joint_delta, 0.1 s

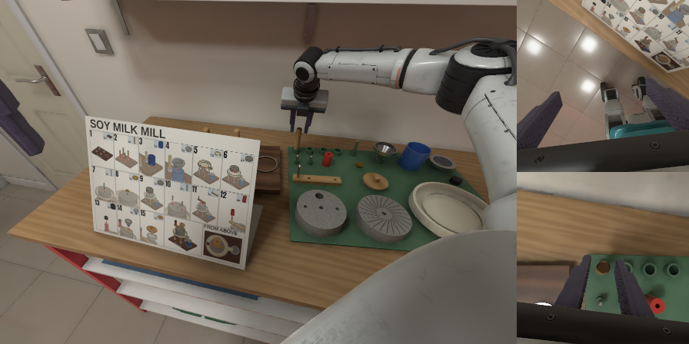R joints 105 53 -115 72 80 -69 64, 619 -486 113, 31 -28 -91, -67 -74 0, 37. L joints 146 27 -116 86 -43 98 -129, 416 145 373, 0 0 -100, 0 -100 0, 128. Torso joints 400. Base. Head -30 43. Camera 142 -42 495, 63 -37 -68, -50 -87 0

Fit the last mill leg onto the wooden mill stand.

R481500500500492517508500
